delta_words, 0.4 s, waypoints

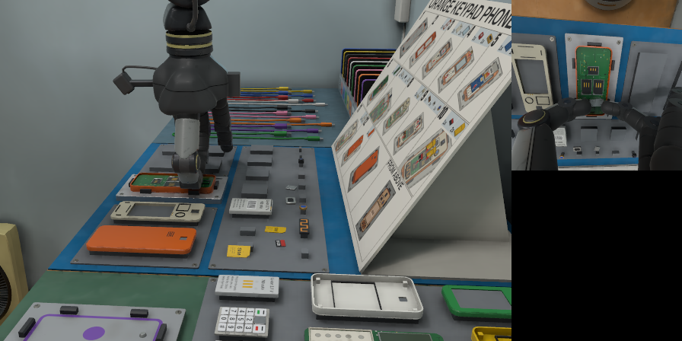R -84 275 700, 1 100 5, 6 -5 100, 14, tips 0 -21 158, 30 122 160, 0 17 160, -30 116 164. Camera 293, 0 35 94, 100 0 0

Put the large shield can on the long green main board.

R right 0 open 5t500497500i500503497m500504500r500507494
